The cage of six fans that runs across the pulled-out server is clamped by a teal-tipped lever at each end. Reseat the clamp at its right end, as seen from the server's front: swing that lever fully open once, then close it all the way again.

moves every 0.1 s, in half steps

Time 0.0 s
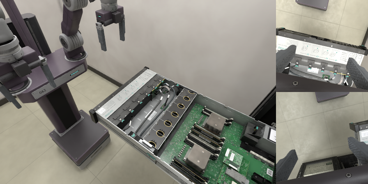C545 R415595343500600500562500578110e367546380 L473587417500600500562500578110e429548451

R498498501 L498498501500500500460
L501504487497502497460
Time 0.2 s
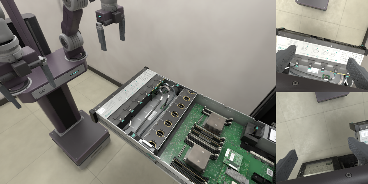C545 R415594343500600500562500578110e368546380 L474587416500600500562500578110e429548451

L503514462492504492460
L508528433486508488500
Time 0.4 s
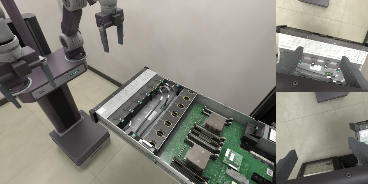C545 R415594343500600500562500578110e368546380 L474589411503600497564500577070e428548451

L513538408482510484460
L516544395479512481460
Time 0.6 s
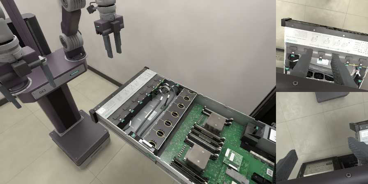C545 R415594343500600500562500578110e368546380 L476594401509599491567501575030e427548449

L516548391478512479460
L517550393476512480500
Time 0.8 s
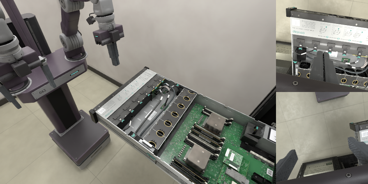C545 R415595342500600500562500578110e368546380 L478599390515597483570501572000e426548447

L516554395475512478500
L518558399475512478500
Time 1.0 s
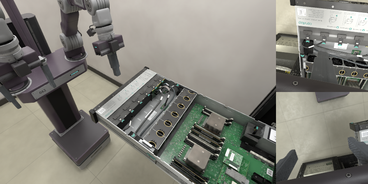C545 R415594342500600500562500578110e368546380 L480605379521594475573502568000e425549445

L517562403476512480500
L518570410476512480500
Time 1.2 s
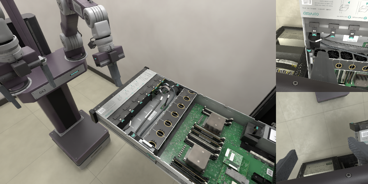C545 R415594342500600500562500578110e368546380 L482612369526591467576502565000e425550443

L517578419476512480500
L514576437479512481500
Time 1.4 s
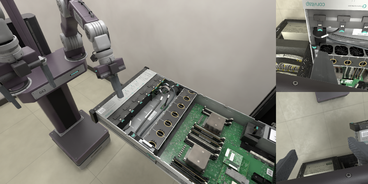C545 R415594342500600500562500578110e368546380 L484620361531586459579501562000e425551440

L511566460482510484500
L507542482489506489500
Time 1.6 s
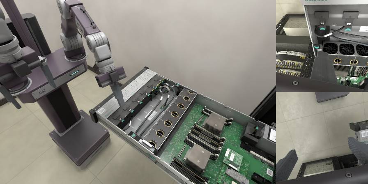C545 R415595342500600500562500578110e368546380 L485627357534582454581500559000e426553439

L502518495
hold
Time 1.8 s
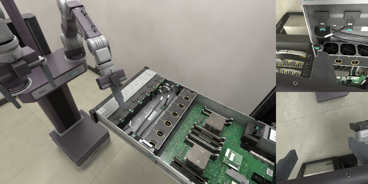C545 R415594342500600500562500578110e367546380 L485628357534581453581500559000e426553438

L499498503497500499500
L499498503
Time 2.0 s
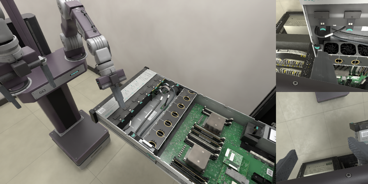C545 R415594342500600500562500578110e367546380 L485628357535581452581500559000e426553438

hold
L501502497
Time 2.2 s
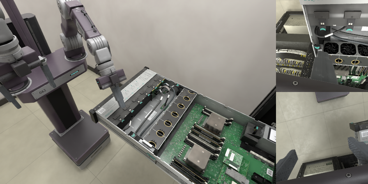C545 R415594342500600500562500578110e368546380 L485628357535581452581500559000e426553438

L507514480503502501500
L512532462
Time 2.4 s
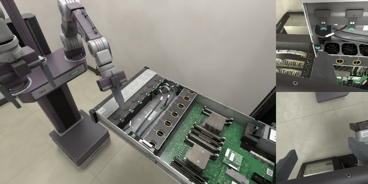C545 R415594343500600500562500578110e368546380 L486630354534582453581500558000e427554437

L518556460503502501500
L522572465
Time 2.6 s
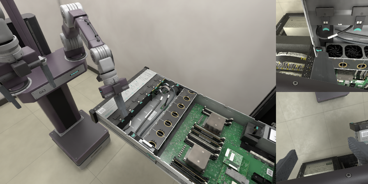C545 R415595342500600500562500578110e368546380 L489637350533582454582500558000e430559432

L523576468
L522570471
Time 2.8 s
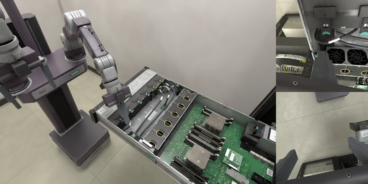C545 R415595342500600500562500578110e367546380 L491645346533582454582500558000e433565428

L519558474
L517550478
